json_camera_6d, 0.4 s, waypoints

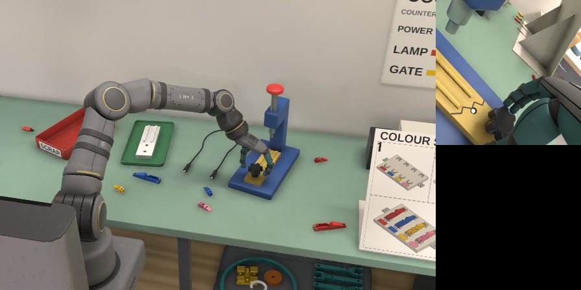R 103 62 1556, -1 82 58, 92 24 -31, 53, tips 13 5 105, 18 71 105, 3 71 105. Base. Camera 1010, 1 -82 -58
{"arm": {"position": [0.103, 0.062, 1.556], "rotation": [0.393, -0.528, 0.753, 0.920, 0.235, -0.315], "gripper": 0.053, "thumb": [0.013, 0.005, 0.105], "index": [0.018, 0.071, 0.105], "middle": [0.003, 0.071, 0.105]}, "base": [0.000, 0.000, 0.000]}

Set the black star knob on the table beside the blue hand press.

{"arm": {"position": [0.103, 0.062, 1.556], "rotation": [0.456, -0.509, 0.730, 0.890, 0.270, -0.368], "gripper": 0.039, "thumb": [0.013, 0.012, 0.105], "index": [0.018, 0.063, 0.105], "middle": [0.003, 0.062, 0.105]}, "base": [0.000, 0.000, 0.000]}
